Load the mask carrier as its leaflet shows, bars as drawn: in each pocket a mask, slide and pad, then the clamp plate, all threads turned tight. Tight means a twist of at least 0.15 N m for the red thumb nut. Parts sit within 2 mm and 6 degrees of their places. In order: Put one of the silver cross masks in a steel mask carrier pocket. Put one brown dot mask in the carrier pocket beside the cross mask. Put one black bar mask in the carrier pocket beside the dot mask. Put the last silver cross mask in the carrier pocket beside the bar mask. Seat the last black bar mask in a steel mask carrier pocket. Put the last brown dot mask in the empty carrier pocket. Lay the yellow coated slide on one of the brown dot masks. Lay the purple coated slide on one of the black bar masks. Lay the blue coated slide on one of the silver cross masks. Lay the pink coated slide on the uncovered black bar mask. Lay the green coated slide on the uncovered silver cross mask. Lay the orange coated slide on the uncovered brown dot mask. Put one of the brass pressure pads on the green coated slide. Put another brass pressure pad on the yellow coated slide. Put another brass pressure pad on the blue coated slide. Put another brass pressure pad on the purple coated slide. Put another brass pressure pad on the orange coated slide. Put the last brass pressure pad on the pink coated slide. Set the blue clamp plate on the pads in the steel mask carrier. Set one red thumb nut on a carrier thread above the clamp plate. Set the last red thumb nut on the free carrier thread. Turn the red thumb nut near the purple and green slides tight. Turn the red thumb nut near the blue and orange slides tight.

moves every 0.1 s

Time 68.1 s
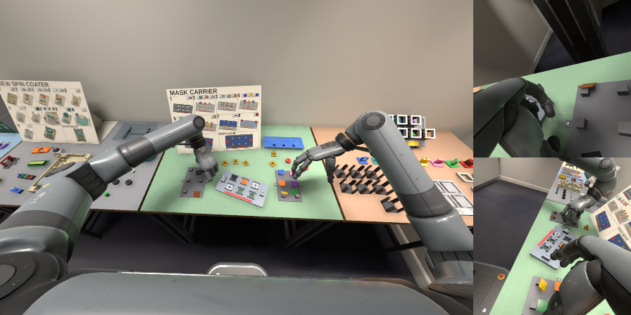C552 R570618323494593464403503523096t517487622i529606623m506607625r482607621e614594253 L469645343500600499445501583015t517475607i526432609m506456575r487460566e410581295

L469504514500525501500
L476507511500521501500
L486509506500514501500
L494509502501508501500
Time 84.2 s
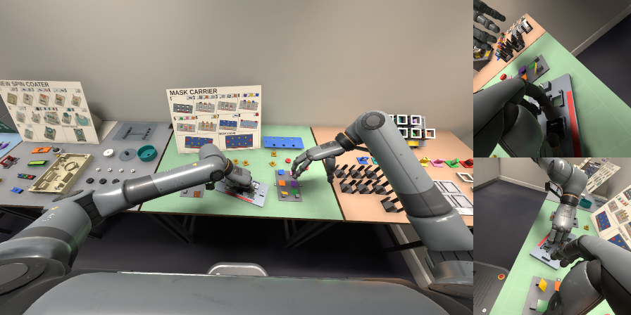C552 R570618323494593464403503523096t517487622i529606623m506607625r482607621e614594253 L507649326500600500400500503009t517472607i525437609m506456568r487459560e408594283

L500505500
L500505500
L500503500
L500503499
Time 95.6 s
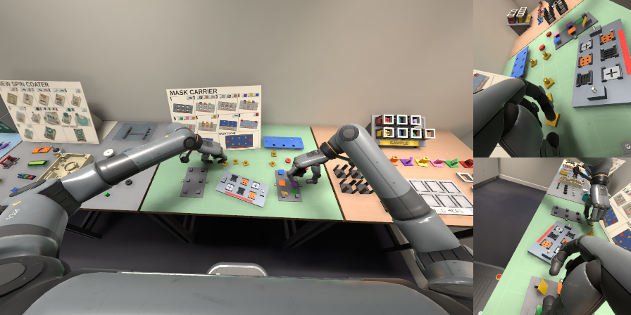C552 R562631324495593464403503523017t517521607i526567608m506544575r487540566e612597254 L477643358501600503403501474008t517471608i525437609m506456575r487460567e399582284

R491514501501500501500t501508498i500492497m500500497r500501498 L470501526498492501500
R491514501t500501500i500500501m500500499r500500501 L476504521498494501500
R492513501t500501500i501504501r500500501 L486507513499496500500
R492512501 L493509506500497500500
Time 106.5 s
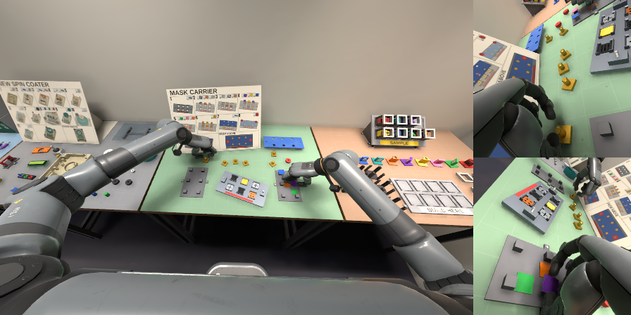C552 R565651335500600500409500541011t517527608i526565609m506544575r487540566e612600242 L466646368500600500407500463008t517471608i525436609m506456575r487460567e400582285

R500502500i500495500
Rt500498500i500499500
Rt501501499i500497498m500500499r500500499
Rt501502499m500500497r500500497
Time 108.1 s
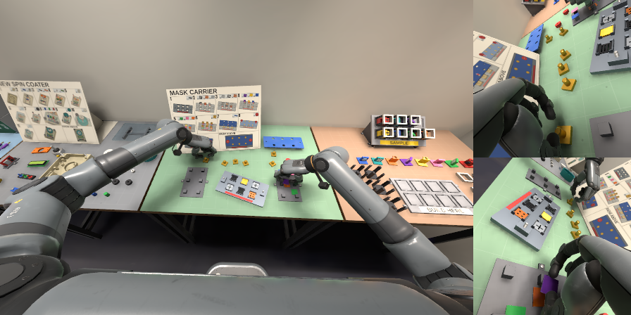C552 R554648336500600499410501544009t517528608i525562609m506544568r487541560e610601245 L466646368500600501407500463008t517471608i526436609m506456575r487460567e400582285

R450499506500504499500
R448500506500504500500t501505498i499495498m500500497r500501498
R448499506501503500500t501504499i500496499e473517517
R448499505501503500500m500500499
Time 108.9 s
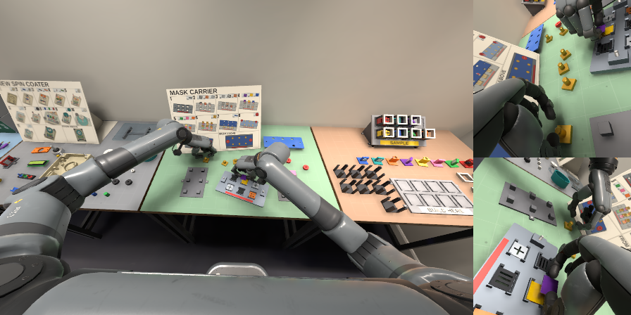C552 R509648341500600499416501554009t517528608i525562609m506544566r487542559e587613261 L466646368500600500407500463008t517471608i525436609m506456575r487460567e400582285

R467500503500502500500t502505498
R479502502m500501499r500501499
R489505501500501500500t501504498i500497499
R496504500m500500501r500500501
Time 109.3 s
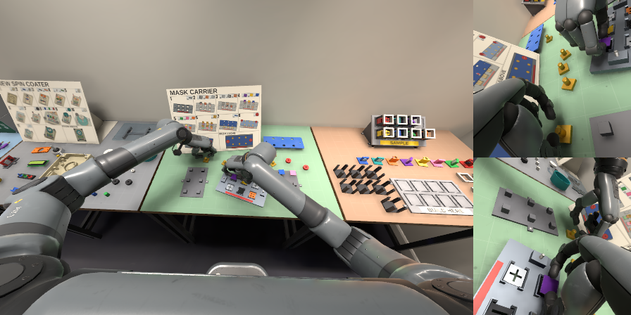C552 R501649342501600499416502555009t517528608i525562609m506545566r487542558e580614265 L466646368500600500407500463008t517471608i525436609m506456575r487460567e400582285

hold
hold
R500500500501498501500
R501501500502497501500
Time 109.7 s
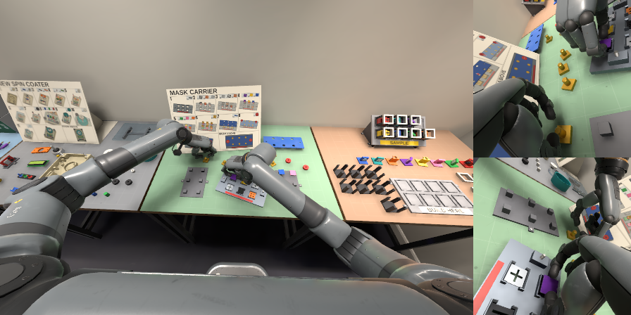C552 R500649342500600500416500554009t517528608i525562609m506544567r487542560e580614265 L466646368500600500407500463008t517471608i525436609m506456575r487460567e400582285

R501503500
R500504500
R500504500
R500503500
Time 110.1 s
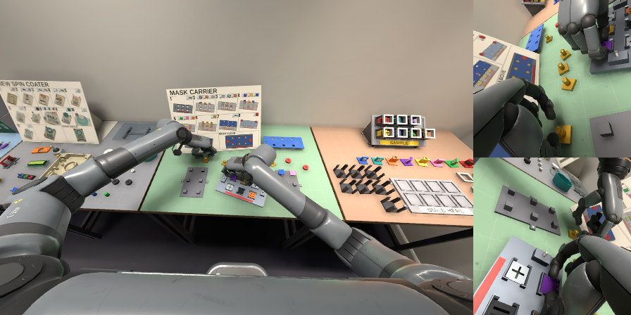C552 R501651342500600500415500553009t517528608i525562609m506544567r487542560e580614265 L466646368500600500407500463008t517471608i525436609m506456575r487460567e400582285

R500502500
R500501500
hold
hold
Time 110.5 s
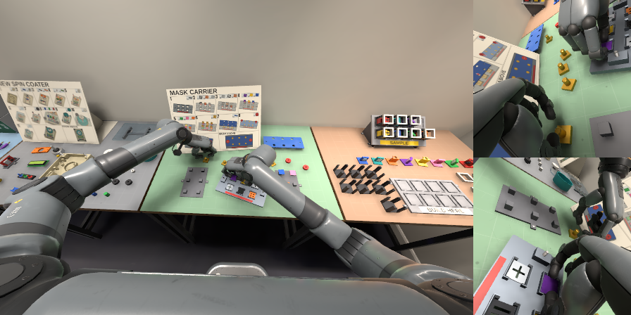C552 R501651342500600500415500553009t517528608i525562609m506544567r487542560e580614265 L466646368500600501407500463008t517471608i526436609m506456575r487460567e400582285

R500500500t501502499i500498499
Rt500500501i500499500
Rt500499500i500501500
Rt500498500i500502500
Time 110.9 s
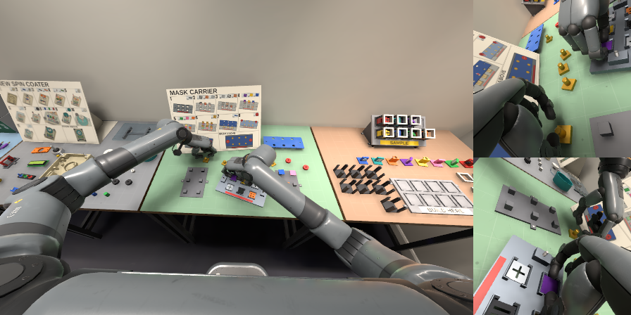C552 R501651342500600500415500553010t517527608i525563610m506544567r487542560e580614265 L466646368500600500407500463008t517471608i525436609m506456575r487460567e400582285

Rt500497500i500503500
Rt500497500i500505500m500500503r500499503
Rm500500505r500499505
R500499500m500500506r500499505
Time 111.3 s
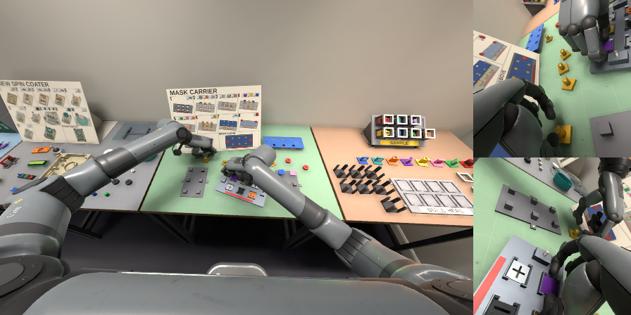C552 R501651342500600500415500553015t517524608i526568610m506544570r487541563e580614265 L466646368500600500407500463008t517471608i525436609m506456575r487460567e400582285

Rm500500505r500500504
Rr500500502
R502497500500499500500
R505492500m500500501
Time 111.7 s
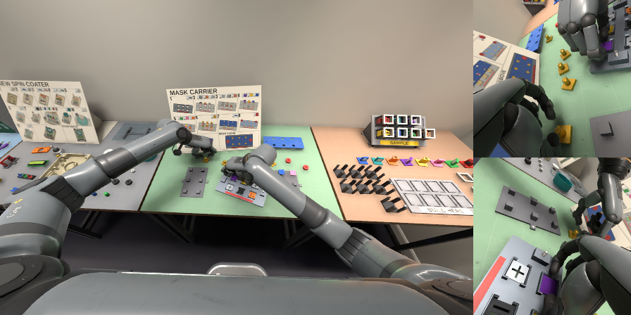C552 R501650342500600500415500552015t517524608i526568610m506544574r487541566e581614265 L466646368500600500407500463008t517471608i525436609m506456575r487460567e400582285

R515490502500497500500
R529494504500494500500r500500501
R541497506500491500500
R549499506499490500500
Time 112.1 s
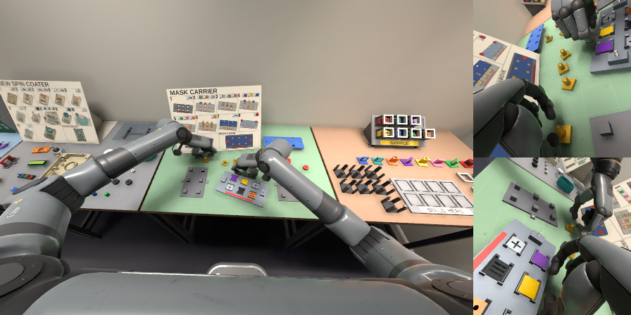C552 R515648344500600501410500543015t517524608i526568610m506544575r487541567e589610265 L466646368500600500407500463008t517471608i525436609m506456575r487460567e400582285

R552498507499490500500e526487497
R552498507499490500500
R551499507500490500500
R550498507500490500500
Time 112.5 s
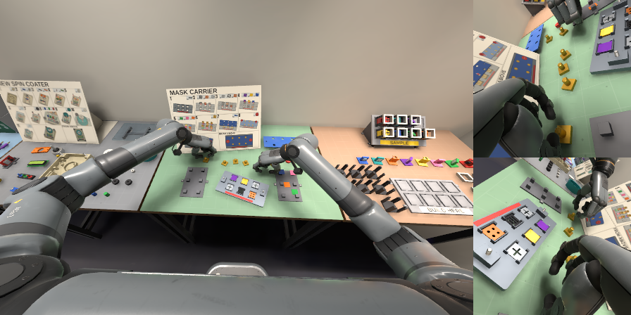C552 R535647347500600500405500531015t517524608i526568610m506544575r487541567e600604263 L466646368500600500407500463008t517471608i525436609m506456575r487460567e400582285

R545499506499491500500
R538499506499492500500
R528500504500494499500
R517501502500497499500
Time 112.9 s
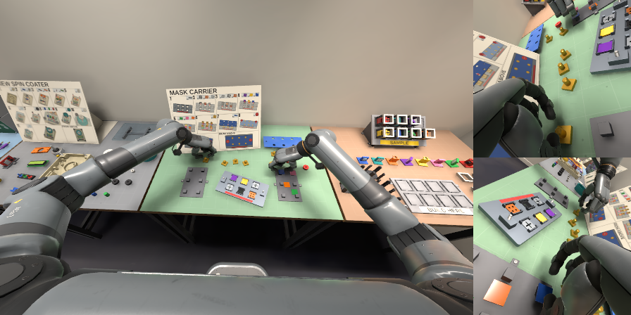C552 R553647349500600500402500518015t517524608i526568610m506544575r487541567e605599264 L466646368500600500407500463008t517471608i525436609m506456575r487460567e400582285

R508501501
R503501501500499500500
hold
hold
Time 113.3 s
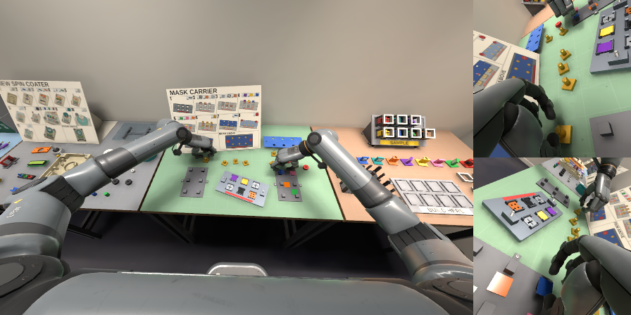C552 R554647350500600500402500517015t517524608i526568610m506544575r487541567e605599264 L466646368500600500407500463008t517471608i525436609m506456575r487460567e400582285

hold
R500503499500500499500
R500506499
R500508499
R499507500t500503500i499496500
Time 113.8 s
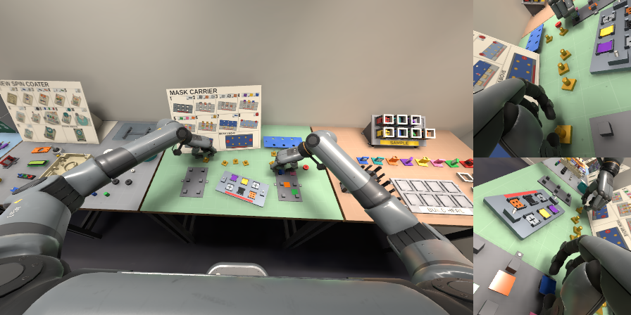C552 R554649349501600500401501517015t517524608i526568610m506544575r487541567e605599264 L466646368500600500407500463008t517471608i525436609m506456575r487460567e400582285

R499505500t500505500i499494500
R500503500
R500502499i499494499
Rt501498500i500498499
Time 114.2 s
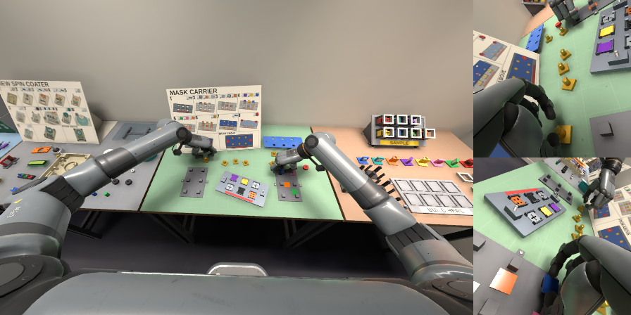C552 R554650349500600500401501517010t517528608i525563610m506544575r487541567e605599264 L466646368500600501407500463008t517471608i525436609m506456575r487460567e400582285

Rt501501499i500496498m500500499r500500498
Rt501502498m500500497r500500497
R501501500t501504498i500495498
Rt500505499i499494498m500500497r500500497
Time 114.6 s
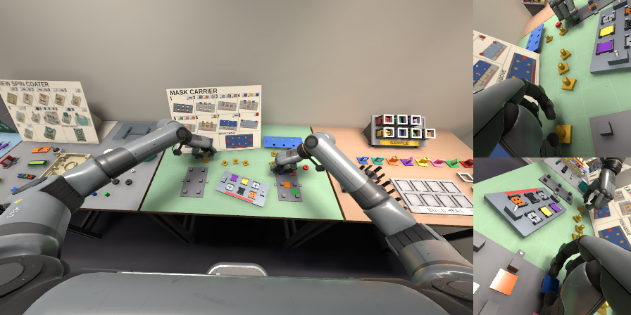C552 R554651349501600500401501517009t517528607i525563609m506544572r487541564e605599264 L466646368500600500407500463008t517471608i525436609m506456575r487460567e400582285

Rm500500497r500500497
Rt500505498i499493497m500500497
Rt501505498m500500497r500500497
hold
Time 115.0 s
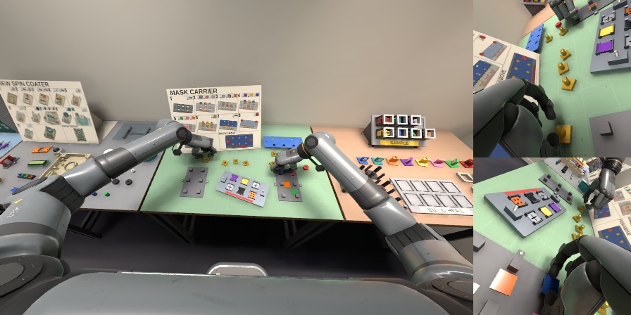C552 R554651349501600500402501517009t517528607i525562609m506544569r487541561e605599264 L466646368500600501407500463008t517471608i525436609m506456575r487460567e400582285

Rm500500497r500500497
hold
hold
Rm500500497r500501498
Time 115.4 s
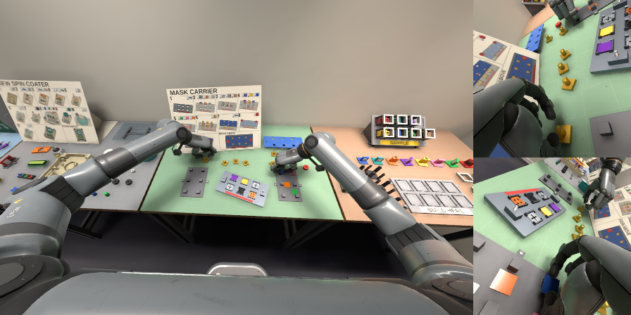C552 R554651349501600500401501517009t517528607i525563609m506544566r487541558e605599264 L466646368500600501407500463008t517471608i525436609m506456575r487460567e400582285

hold
hold
R500495499500501500500m500501499r500501499
R496491497500503500500
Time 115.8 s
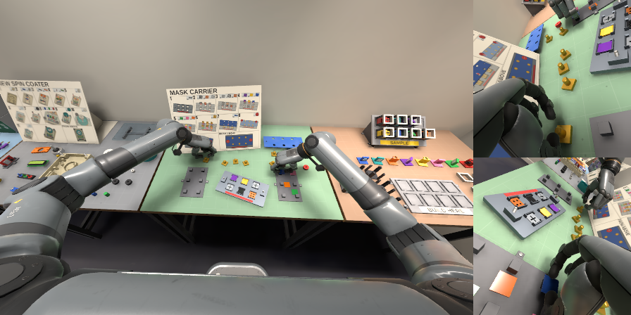C552 R554649349501600499402501519009t517528608i525562609m506545563r487542557e605599264 L466646368500600500407500463008t517471608i525436609m506456575r487460567e400582285

R486491492500507500500
R475494487500510500500
R466497482500513500500
R461499479500515500500
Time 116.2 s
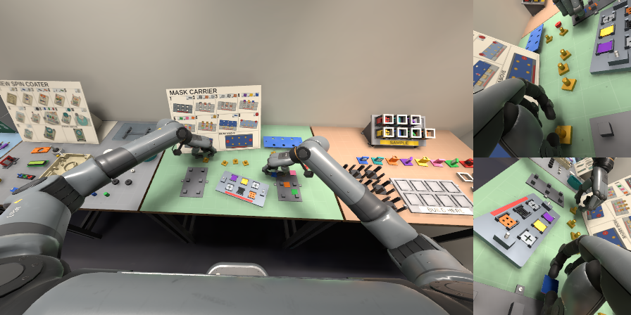C552 R542647343501600499406501535009t517528608i525562609m506545563r486542556e604602259 L466646368500600500407500463008t517471608i525436609m506456575r487460567e400582285

R460500479500514500500 L499500500
R463501480500513500500e485517484
R470501483500512500500 L500500500
R477500487500509500500
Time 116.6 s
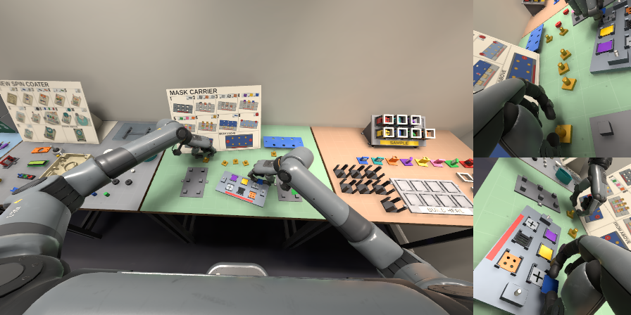C552 R527648335501600499415501552009t517528608i525562609m506545563r486542556e599609252 L466646368500600500407500463008t517471608i525436609m506456575r487460567e400582285

R485502492501505500500
R492505496500503500500 L501500500
hold
R500501500
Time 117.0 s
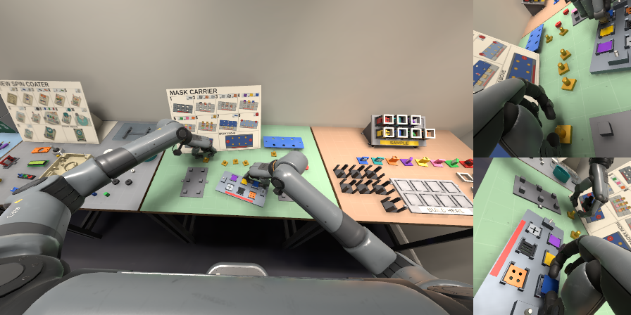C552 R524649333501600499417501556009t517528608i525562609m506545563r486542556e596611250 L466646368500600500407500463008t517471608i525436609m506456575r487460567e400582285

hold
hold
R500500499501498501500
R500501499501496501500
R500503500
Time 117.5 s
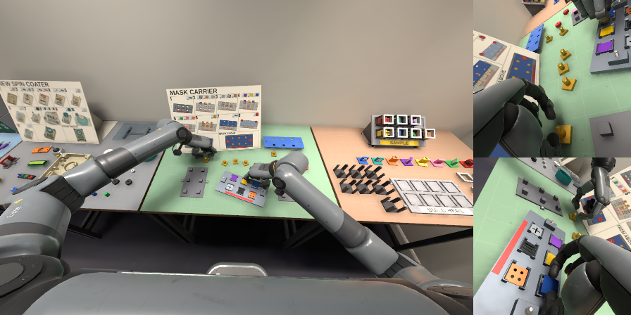C552 R524649333500600500415500553009t517528608i525562609m506545563r486542556e597611250 L466646368500600501407500463008t517471608i525436609m506456575r487460567e400582285

R500504500
R500504500
R500504500
hold
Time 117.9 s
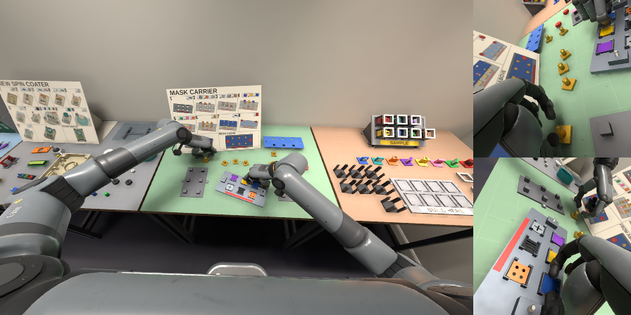C552 R524651333500600500415500553009t517528608i525562609m506545563r486542556e597611250 L466646368500600500407500463008t517471608i525436609m506456575r487460567e400582285

R500501500
hold
hold
Rt501504499i500495498
Rt500501499i500498499
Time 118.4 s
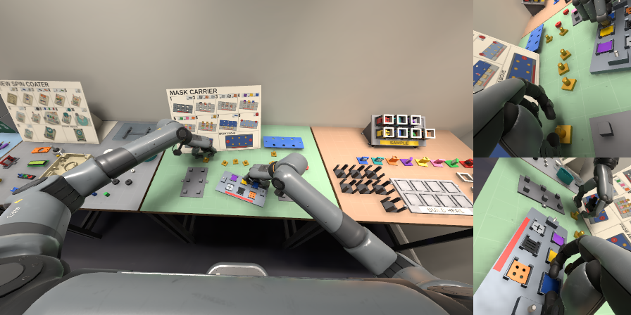C552 R524651333500600500415500553009t517528608i525562609m506545563r486542556e597611250 L466646368500600500407500463008t517471608i525436609m506456575r487460567e400582285

Rt500499500i500501500
Rt500498500i500502500
Rt500497500i500502500
R500499499t500497500i500503500
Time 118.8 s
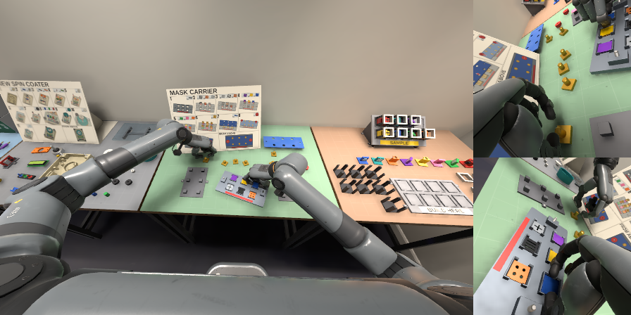C552 R524651333500600500415500553012t517526608i525563609m506545563r486542556e597611250 L466646368500600500407500463008t517471608i525436609m506456575r487460567e400582285

Rt500497500i500505500m500499503r500499503
Rt500499500m500499507r500498506
R501499500m500498507r500497507
R504495501500499500500m500499507r500499506
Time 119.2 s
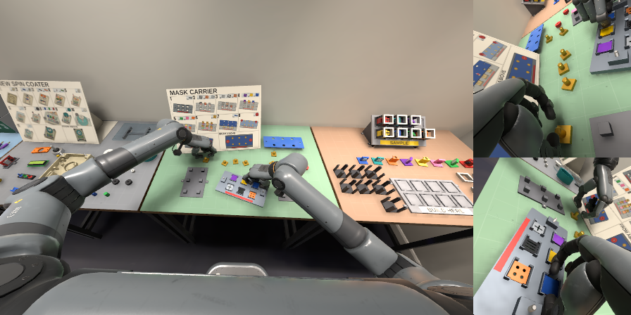C552 R524651333500600500415500553015t517524608i526568609m506544569r487540562e597611250 L466646368500600500407500463008t517471608i525436609m506456575r487460567e400582285

R509490503500498500500m500500505r500500505
R523491509500496500500
R537496514500493500500m500501502
R546498517500491500500
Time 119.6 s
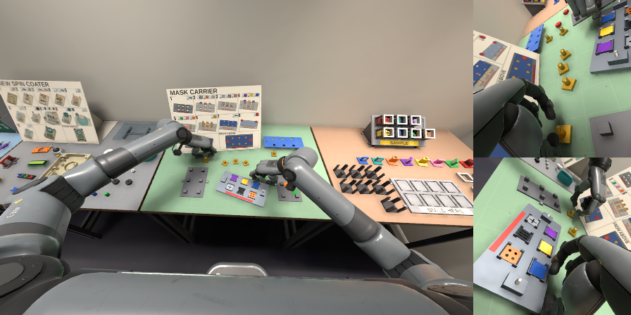C552 R534648337500600500412500547015t517524608i526568609m506544574r487540566e602607252 L466646368500600501407500463008t517471608i525436609m506456575r487460567e400582285

R550498518500490500500
R551498518500490500500e513484509
R549498517499491500500e509487510
R542498515499492500500
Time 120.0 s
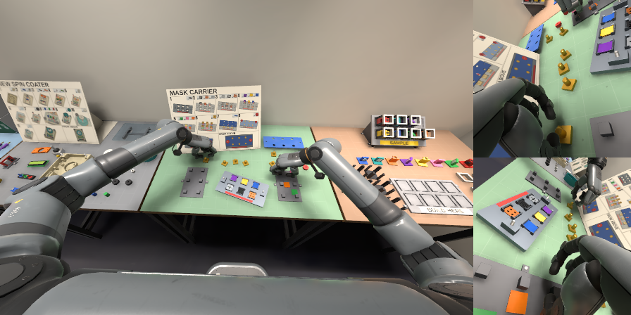C552 R556647344500600500406500533016t517524608i526568609m506544574r487540566e609600255 L466646368500600501407500463008t517471608i525436609m506456575r487460567e400582285

R534499513500494500500
R524500509500496500500
R514502505500498499500
R506501502500499499500
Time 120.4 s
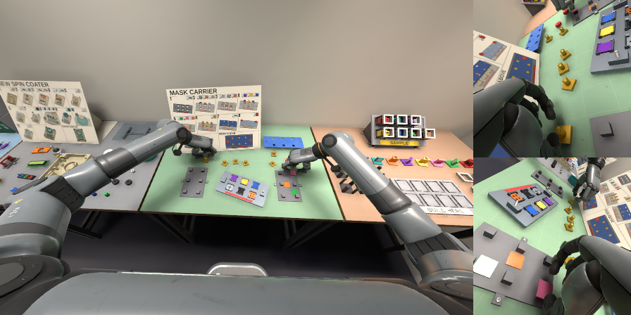C552 R567647348500600500404500527016t517524608i526568609m506544574r487540566e610597259 L466646368500600500407500463008t517471608i525436609m506456575r487460567e400582285

hold
hold
hold
R499504499
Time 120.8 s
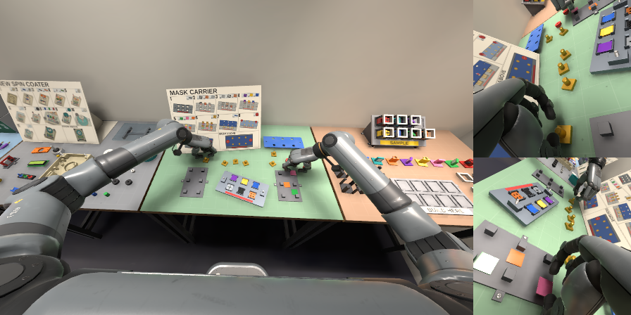C552 R567647348500600500404500526016t517524608i526568609m506544574r487540566e610596259 L466646368500600500407500463008t517471608i525436609m506456575r487460567e400582285

R499507499
R499508499
R500507499t501503500i500497500
R500506499t500505500i499495500
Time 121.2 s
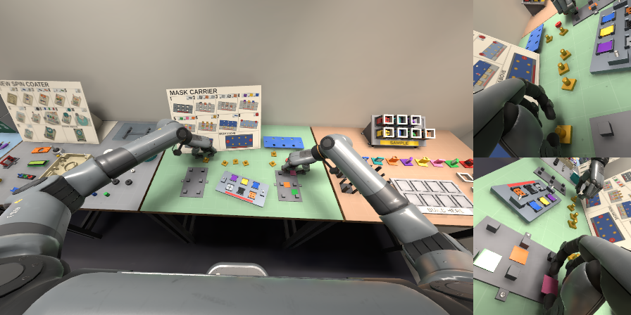C552 R567650348500600499404500526014t517525608i526567609m506544574r487540566e609597259 L466646368500600500407500463008t517471608i525436609m506456575r487460567e400582285

R500503500i499495500
R500501500t500503500i500495500
Rt500498500i500499499
Rt501501499i500497498m500500499r500500499
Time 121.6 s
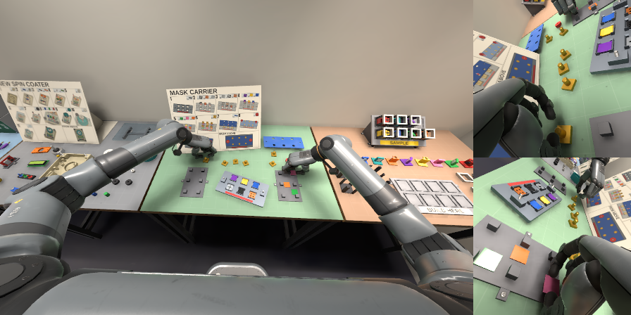C552 R567651348500600499404500526011t517527608i525564609m506544574r487540566e609598259 L466646368500600501407500463008t517471608i525436609m506456575r487460567e400582285

Ri500497498m500500497r500500497
Rt501504499i500496499
Rm500500497r500500497
Rm500500497r500500497
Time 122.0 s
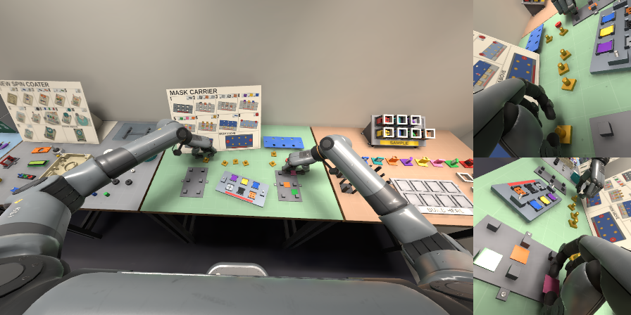C552 R567651348500600499404500526009t517528607i525563609m506544571r487540563e609598259 L466646368500600501407500463008t517471608i525436609m506456575r487460567e400582285

Rm500500497
Rr500501498
hold
R500501500
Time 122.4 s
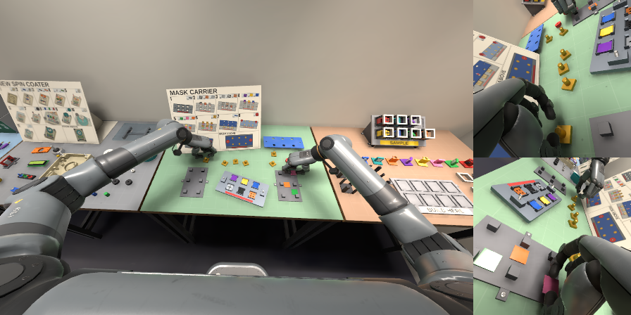C552 R567651348500600499404500526009t517528607i525562609m506544569r487541561e609598259 L466646368500600501407500463008t517471608i525436609m506456575r487460567e400582285

R499495499
R495489498500501500500
R481488493500504500500
R467491488500505500500
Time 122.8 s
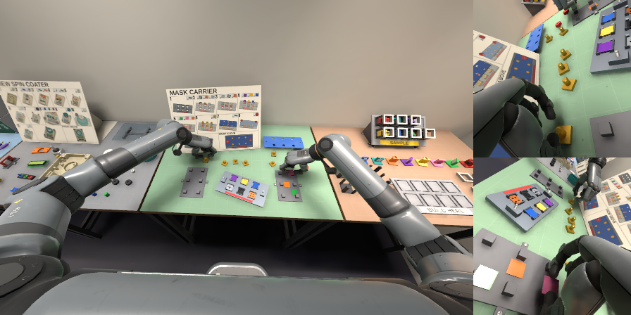C552 R563647346500600499404500529009t517528608i525562609m506544569r487541561e610598257 L466646368500600500407500463008t517471608i525436609m506456575r487460567e400582285

R457495484501506500500
R453499482500507500500
R451500482500507500500
R452500482500507500500
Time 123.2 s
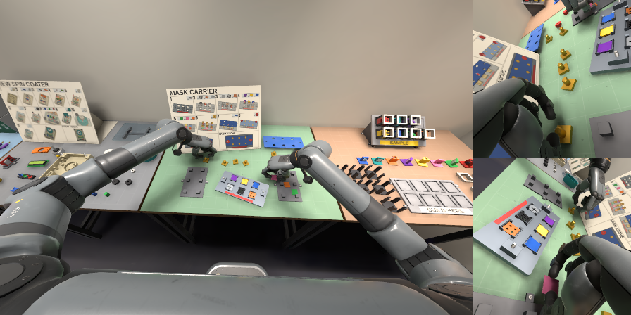C552 R541646338501600500408501540009t517528608i525562609m506544569r487541561e606602254 L466646368500600500407500463008t517471608i525436609m506456575r487460567e400582285

R452500482500507500500
R452500482500507501500
R452500483500507501500
R455500484500507500500e474518497
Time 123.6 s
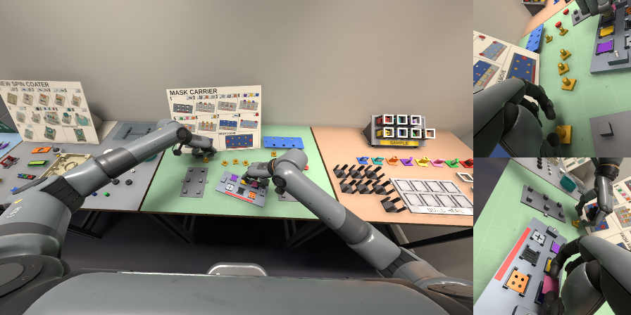C552 R520646331500600499413500550009t517528608i525562609m506544569r487541561e598609253 L466646368500600500407500463008t517471608i525436609m506456575r487460567e400582285

R462500486501506500500
R470502488501504500500
R481506492500503500500
R491509497
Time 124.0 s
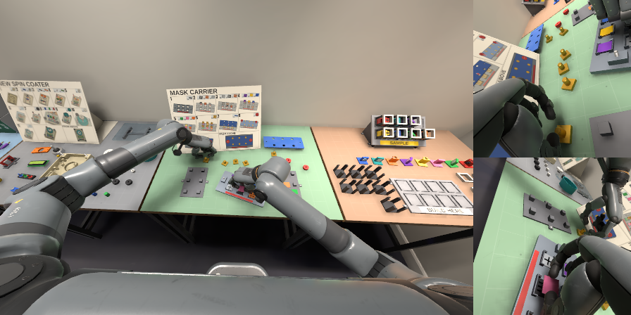C552 R509648327501600500416501555009t517528608i525562609m506544569r487541561e590615252 L466646368500600501407500463008t517471608i525436609m506456575r487460567e400582285

R498506499
hold
R500500500
hold
R500500500500501500500
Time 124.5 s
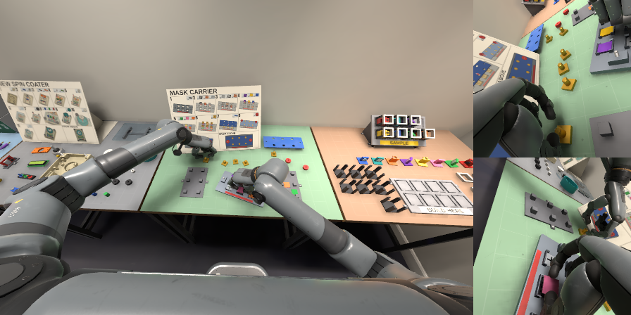C552 R508649327500600500417500555009t517528608i525562609m506544569r487541561e589615251 L466646368500600500407500463008t517471608i525436609m506456575r487460567e400582285

R501500499500504500500
R500501499500506500500
R500503499500504500500
R500504499
